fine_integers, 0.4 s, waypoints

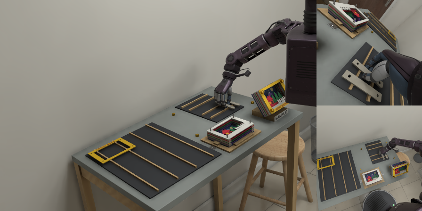R 477 -297 23, -5 1 -100, 30 95 0, 13, tips 13 26 105, 17 52 106, 3 51 106, -10 50 103, -23 50 92. Base. Camera -202 1264 834, 51 -75 -42, -85 -51 -11
47748,-29747,2316,-4676,-30554,-107,1318,1282,2563,10538,1736,5159,10605,317,5122,10571,-1013,4969,10257,-2324,4973,9227,0,0,0

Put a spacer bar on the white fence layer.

47738,-29538,3130,-4677,-30550,-109,0,1272,3825,10085,1741,4483,10296,317,4960,10493,-1002,4549,10217,-2307,4770,9219,4,-17,1
